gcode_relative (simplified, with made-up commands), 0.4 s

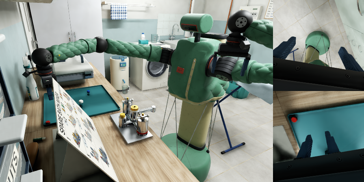R 994 -287 976, -1 1 -100, -21 -98 0, 34. L 416 361 1157, -1 0 -100, 50 -86 0, 110. Base. Camera 1227 622 1384, -63 -66 -41, -73 68 2

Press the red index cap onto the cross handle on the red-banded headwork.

T1 G91 G1 X44.1 Y56.3 Z-44.3 A-0.3 B-0.1 C0.1 S33.6
T2 G91 G1 X0.2 Y0.8 Z-0.3
M100 (base) 0.0 -0.1 -0.1
